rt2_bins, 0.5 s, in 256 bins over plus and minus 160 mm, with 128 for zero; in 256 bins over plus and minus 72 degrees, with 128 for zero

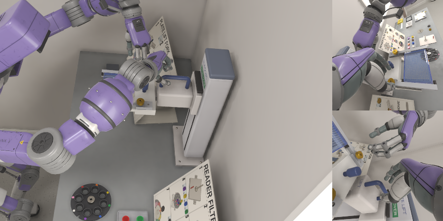R 659 24 1221, 63 19 -75, 2 97 26, 38, tips 15 20 124, 24 73 125, 6 74 125, -10 40 66. L 553 106 1213, 0 0 -100, -50 87 0, 38, tips 15 -21 125, 24 -73 126, 6 -74 125, -10 -40 66. Base. Camera 503 -811 2026, 14 64 -76, 99 -5 14

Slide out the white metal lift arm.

0 85 62 131 125 156 105 153 128 128 128 128 128 128 128 128 128 128 128 128 144 101 123 128 128 128 153 128 128 128 128 128 128 128 128 128 128 128 128 128 128 128
